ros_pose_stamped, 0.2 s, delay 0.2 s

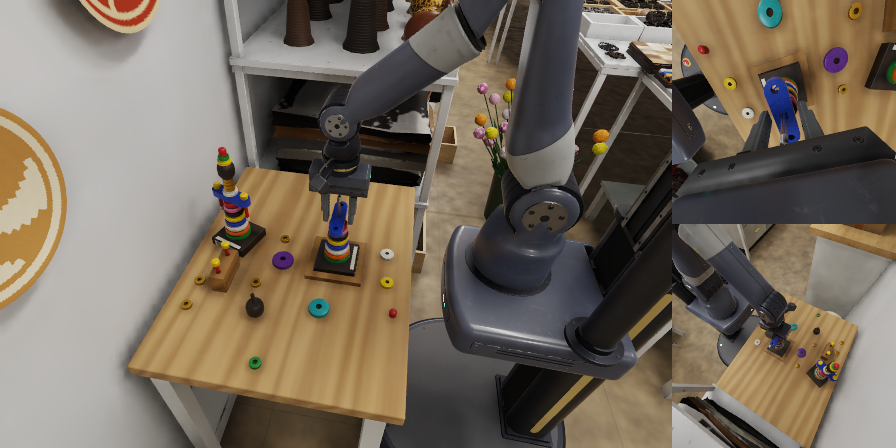R 407 -13 141, 0 0 -100, 100 3 0, 40. Base. Camera 310 577 677, 12 -72 -68, -98 -19 2
pose: {position: {x: 0.4065, y: -0.0132, z: 0.1415}, orientation: {x: -0.697, y: -0.717, z: 0.000, w: 0.002}}
gripper: {position: 0.0398}
base: {forward: 0.0000, left: 0.0000, turn_left: 0.000}

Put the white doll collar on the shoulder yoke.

pose: {position: {x: 0.3908, y: -0.0404, z: 0.1729}, orientation: {x: -0.684, y: -0.729, z: -0.001, w: 0.001}}
base: {forward: -0.0002, left: 0.0000, turn_left: 0.000}
